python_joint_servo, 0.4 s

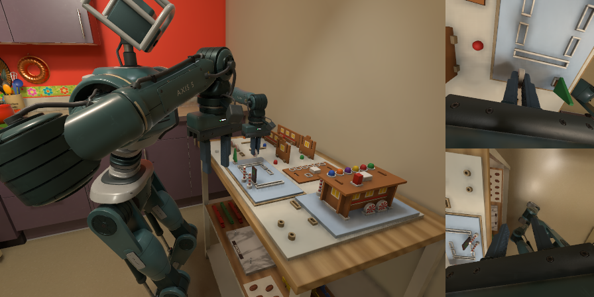R joints 103 77 -78 130 108 -106 -74, 310 -300 223, 0 0 -100, -76 -65 0, 40. L joints 82 35 -87 102 -96 90 -4, 451 125 72, 0 0 -100, -94 -35 0, 8. Torso joints 423. Base. Camera 336 -751 446, -2 92 -38, 100 2 0
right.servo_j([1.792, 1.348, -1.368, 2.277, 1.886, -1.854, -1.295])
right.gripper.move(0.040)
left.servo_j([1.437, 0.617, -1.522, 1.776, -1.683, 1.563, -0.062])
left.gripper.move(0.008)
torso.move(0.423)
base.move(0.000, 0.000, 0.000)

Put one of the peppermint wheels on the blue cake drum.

right.servo_j([1.792, 1.349, -1.368, 2.277, 1.887, -1.854, -1.295])
left.servo_j([1.453, 0.337, -1.517, 1.489, -1.686, 1.571, -0.069])
left.gripper.move(0.005)
